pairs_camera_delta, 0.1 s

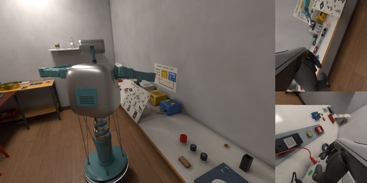R 17 -41 1708, 24 87 43, -42 -31 85, 9, tips 17 30 107, 18 64 108, 7 44 71. L -693 -130 1644, -2 76 65, -99 9 -12, 9, tips 18 -30 106, 18 -64 108, 6 -44 74. Base. Camera 698, -4 -93 -36

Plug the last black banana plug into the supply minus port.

R: position x=-3 y=-6 z=+0 rotation rx=-0.2 ry=+0.1 rz=+0.8 grip=+1 thumb thumb_x=+0 thumb_y=-1 thumb_z=+0 index index_x=+0 index_y=+0 index_z=+0 middle middle_x=+0 middle_y=+0 middle_z=+2 | L: position x=+0 y=+0 z=+0 grip=+1 thumb thumb_x=+0 thumb_y=+0 thumb_z=+0 index index_x=+0 index_y=+0 index_z=+0 middle middle_x=+0 middle_y=+0 middle_z=+0 | base forward=+0 left=+0 turn_left=+0.0
